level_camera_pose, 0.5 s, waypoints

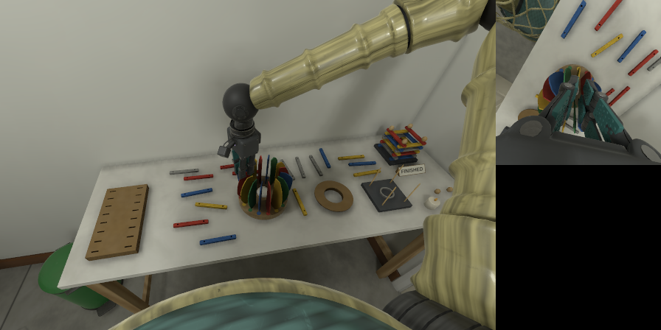R -11 513 467, 2 100 1, -53 0 85, 12. Base. Camera 728, 0 73 69, 100 0 0
R497628367502600501447500585012 B500500500

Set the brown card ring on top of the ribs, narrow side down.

R501628367502600501442500581052
